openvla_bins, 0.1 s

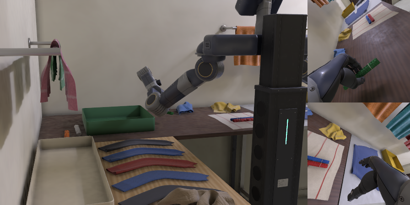R 704 -60 1870, 0 98 19, 7 -19 98, 96, tips 15 -12 123, 21 106 124, 4 106 125, -13 107 122, -28 104 102. L 56 44 1913, 0 98 18, -86 9 -50, 20, tips 16 -28 125, 21 -63 125, 4 -62 125, -12 -60 121, -28 -59 109. Base. Camera 468, 0 -98 -19

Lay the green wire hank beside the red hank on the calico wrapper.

128 128 128 128 128 128 255 128 128 128 128 128 128 128 128 128 128 128 128 128 128 128 139 123 126 128 120 127 14 128 128 128 128 128 128 128 128 128 128 128 128 128 128 128 128 128 128
